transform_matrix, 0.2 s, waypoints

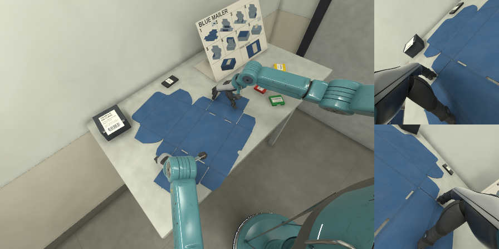R 641 -209 18, -7 -1 -100, 99 13 -7, 96, tips 15 -12 123, 21 106 124, 4 110 124. L 544 185 18, -7 0 -100, -99 -12 7, 96, tips 15 12 123, 21 -106 124, 4 -109 125. Base. Camera 282 257 675, 48 -32 -82, -66 -75 -10
right matrix: -0.126 0.990 -0.070 0.641 0.992 0.125 -0.010 -0.209 -0.002 -0.071 -0.997 0.018; gripper: 0.096; thumb: 0.015 -0.012 0.123; index: 0.021 0.106 0.124; middle: 0.004 0.110 0.124
left matrix: 0.121 -0.990 -0.072 0.544 -0.993 -0.121 -0.001 0.185 -0.008 0.072 -0.997 0.018; gripper: 0.096; thumb: 0.015 0.012 0.123; index: 0.021 -0.106 0.124; middle: 0.004 -0.109 0.125
base: 0.000 0.000 0.000

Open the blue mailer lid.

right matrix: -0.100 0.991 -0.089 0.605 0.995 0.099 -0.013 -0.208 -0.004 -0.090 -0.996 0.014; middle: 0.004 0.106 0.125
left matrix: 0.095 -0.992 -0.083 0.527 -0.995 -0.095 -0.005 0.186 -0.003 0.083 -0.997 0.015; middle: 0.004 -0.106 0.125
